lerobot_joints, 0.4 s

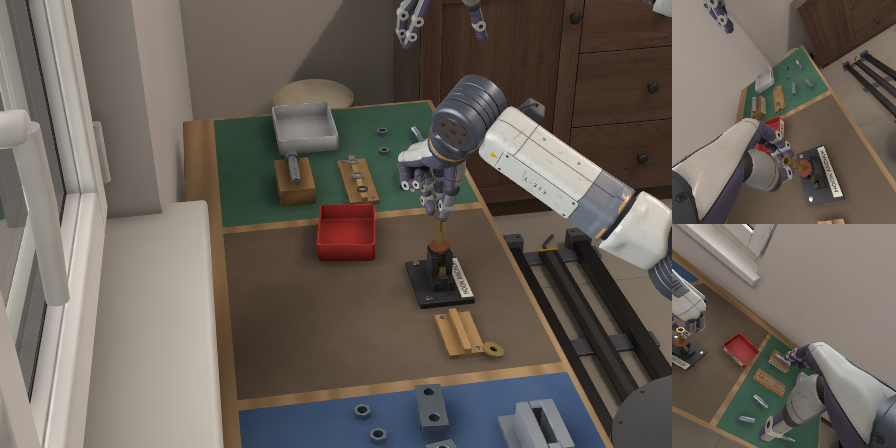R joints 105 38 -73 102 74 -97 61, 560 -132 292, 0 0 -100, 100 0 0, 96, tips 15 -12 123, 21 106 124, 4 106 125, -13 107 122, -28 104 102. L joints 72 27 -48 77 87 -88 -35, 617 103 134, 0 1 -100, -21 98 1, 6, tips 14 -36 124, 24 -59 126, 6 -56 125, -10 -41 57, -21 -41 52. Torso joints 579. Camera 910 1275 867, -10 -84 -53, -99 14 -3
{"right_j1.pos": 105.5, "right_j2.pos": 37.6, "right_j3.pos": -73.1, "right_j4.pos": 102.5, "right_j5.pos": 74.1, "right_j6.pos": -96.8, "right_j7.pos": 61.5, "right_grip.pos": 100, "right_thumb_x.pos": 14.9, "right_thumb_y.pos": -12.0, "right_thumb_z.pos": 123.1, "right_index_x.pos": 21.1, "right_index_y.pos": 105.6, "right_index_z.pos": 124.2, "right_middle_x.pos": 3.9, "right_middle_y.pos": 106.3, "right_middle_z.pos": 125.3, "right_ring_x.pos": -12.6, "right_ring_y.pos": 106.7, "right_ring_z.pos": 121.6, "right_little_x.pos": -28.1, "right_little_y.pos": 104.3, "right_little_z.pos": 102.2, "left_j1.pos": 71.7, "left_j2.pos": 27.2, "left_j3.pos": -48.2, "left_j4.pos": 76.7, "left_j5.pos": 86.6, "left_j6.pos": -87.6, "left_j7.pos": -35.5, "left_grip.pos": 6, "left_thumb_x.pos": 13.8, "left_thumb_y.pos": -36.2, "left_thumb_z.pos": 124.2, "left_index_x.pos": 23.8, "left_index_y.pos": -58.6, "left_index_z.pos": 125.6, "left_middle_x.pos": 5.6, "left_middle_y.pos": -56.3, "left_middle_z.pos": 125.2, "left_ring_x.pos": -9.7, "left_ring_y.pos": -41.0, "left_ring_z.pos": 57.2, "left_little_x.pos": -21.4, "left_little_y.pos": -40.8, "left_little_z.pos": 51.6, "t1.pos": 579.0}

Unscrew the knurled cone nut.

{"right_j1.pos": 105.4, "right_j2.pos": 37.6, "right_j3.pos": -73.1, "right_j4.pos": 102.4, "right_j5.pos": 74.1, "right_j6.pos": -96.8, "right_j7.pos": 61.4, "right_grip.pos": 100, "right_thumb_x.pos": 14.9, "right_thumb_y.pos": -12.0, "right_thumb_z.pos": 123.1, "right_index_x.pos": 21.1, "right_index_y.pos": 105.6, "right_index_z.pos": 124.3, "right_middle_x.pos": 3.9, "right_middle_y.pos": 106.3, "right_middle_z.pos": 125.3, "right_ring_x.pos": -12.6, "right_ring_y.pos": 106.7, "right_ring_z.pos": 121.6, "right_little_x.pos": -28.1, "right_little_y.pos": 104.3, "right_little_z.pos": 102.2, "left_j1.pos": 69.8, "left_j2.pos": 31.4, "left_j3.pos": -52.9, "left_j4.pos": 97.6, "left_j5.pos": 55.9, "left_j6.pos": -85.3, "left_j7.pos": 28.5, "left_grip.pos": 0, "left_thumb_x.pos": 16.8, "left_thumb_y.pos": -50.2, "left_thumb_z.pos": 119.2, "left_index_x.pos": 21.8, "left_index_y.pos": -49.6, "left_index_z.pos": 122.6, "left_middle_x.pos": 5.6, "left_middle_y.pos": -51.1, "left_middle_z.pos": 122.2, "left_ring_x.pos": -10.5, "left_ring_y.pos": -41.7, "left_ring_z.pos": 56.7, "left_little_x.pos": -21.2, "left_little_y.pos": -41.1, "left_little_z.pos": 51.3, "t1.pos": 578.9}
